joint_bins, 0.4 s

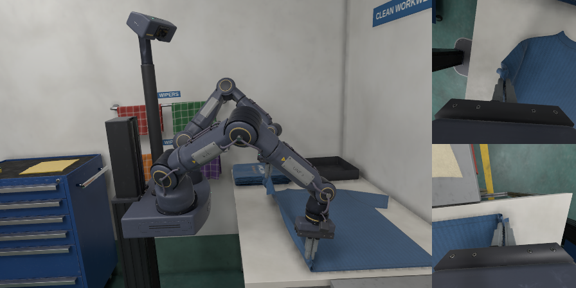R joints 21 53 8 80 -34 56 -84, 507 -331 853, -15 0 -99, -99 -1 15, 3. L joints 2 40 11 99 -33 58 -50, 454 179 946, -13 3 -99, 97 19 -13, 4. Torso joints 575. Base. Camera 263 -1156 1420, -4 97 -22, 100 2 -7

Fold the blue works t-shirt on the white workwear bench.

125 138 130 104 133 152 121 7 128 149 133 82 132 165 97 5 128 128 128 128
